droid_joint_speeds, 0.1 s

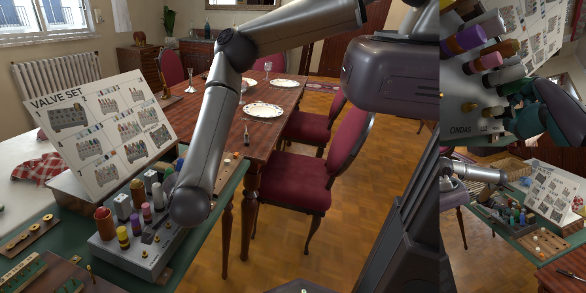R joints 2 115 49 78 37 -103 -60, 474 92 98, 1 -59 -81, 88 -39 29, 11, tips 15 29 124, 15 65 125, 7 45 63, -10 42 56, -22 42 51. Torso joints 967. Base. Camera 183 541 558, 34 -81 -49, -92 -40 2

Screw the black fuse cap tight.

[0.09, -0.34, -0.81, 0.77, -0.82, 0.52, 0.05, 0.89, -0.005, -0.040, 0.010, -0.005, 0.052, 0.010, 0.000, 0.000, 0.000, 0.000, 0.000, 0.000, 0.000, 0.000, 0.000, 0.000, 0.000, 0.000, 0.00]
